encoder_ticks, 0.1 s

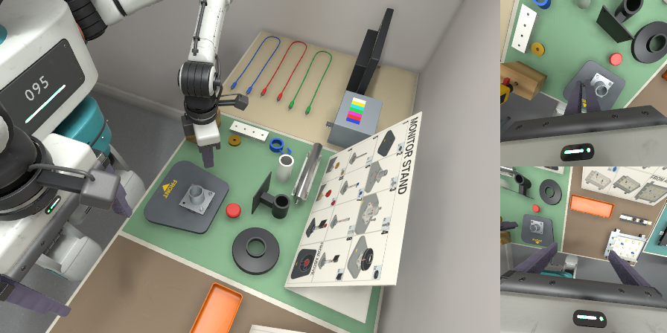R joints 131 45 -98 104 -56 104 -119, 380 -200 358, 0 0 -100, 0 -100 0, 128. L joints 109 40 -113 121 97 -73 113, 372 150 113, 0 0 -100, 58 -81 0, 10. Torso joints 361. Base. Camera 607 -271 770, -16 55 -82, 94 33 4
3543,2559,936,3235,1410,3226,700,128,3284,2504,760,3428,3147,1212,3333,10,361,0,0,2048

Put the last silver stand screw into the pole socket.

3542,2560,936,3235,1409,3225,699,128,3269,2412,786,3429,3149,1220,3456,0,361,0,0,2048
